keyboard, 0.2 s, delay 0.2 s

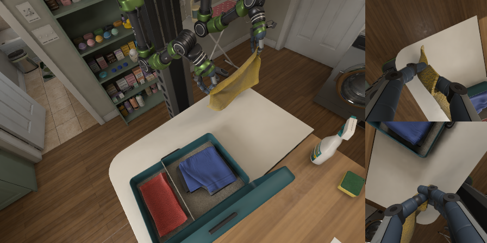R 39 578 588, 7 99 -10, -92 10 38, 0, tips 0 -2 144, 12 -6 144, -12 3 147. L 324 577 832, 12 98 -12, 12 -14 -98, 5, tips 0 3 144, 12 -8 148, -12 -31 147. Base. Camera 895, -11 81 58, 99 13 0

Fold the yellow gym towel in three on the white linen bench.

L> x5
